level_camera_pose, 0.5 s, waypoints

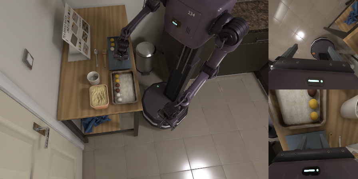R -118 1140 869, -23 96 -13, -96 -25 -12, 45. L 205 1089 369, 1 100 0, -68 0 73, 110. Base. Camera 2014, 1 87 49, 100 -1 0
R470785467477596487404475488045 L551772342501600500432500573110 B500500500

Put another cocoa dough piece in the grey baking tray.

R469783501497600497400496493045 L551772342500600500432500573110
